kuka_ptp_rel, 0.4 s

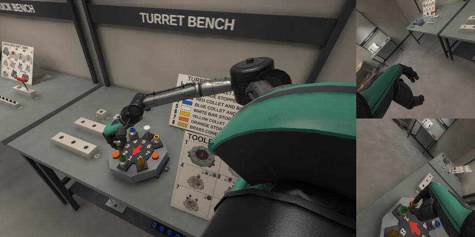R joints 77 65 -98 94 82 -33 1, 516 -280 182, 0 -1 -100, 87 50 0, 0, tips 16 37 124, 16 56 126, 6 45 63, -10 43 56, -22 42 51. L joints 82 87 -63 109 82 -74 23, 455 406 448, -1 0 -100, -100 -1 1, 43, tips 15 -17 125, 24 -76 125, 6 -76 125, -10 -41 66, -22 -39 59. Torso joints 427. Base. Head -51 38. Camera 56 -67 679, 49 -61 -62, -78 -63 0

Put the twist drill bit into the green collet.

R: PTP_REL {A1 -0.71, A2 -0.53, A3 -0.09, A4 -0.90, A5 0.11, A6 0.74, A7 -0.42}
R: SET_thumb({thumb_x -1.0, thumb_y -0.7, thumb_z 0.9})
L: PTP_REL {A1 0.00, A2 -0.14, A3 -0.01, A4 -0.09, A5 -0.07, A6 -0.05, A7 0.03}
